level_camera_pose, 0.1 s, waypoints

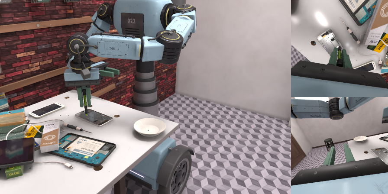R -136 308 980, 84 0 -54, -54 1 -84, 28. L -215 352 770, 0 100 0, -99 0 -17, 14. Camera 427, 0 39 92, 100 0 0
R466577495584500446446501416028 L446588443500600500401500483014

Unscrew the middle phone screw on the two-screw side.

R466577495584500446446501416029 L447588443500600500416500446000
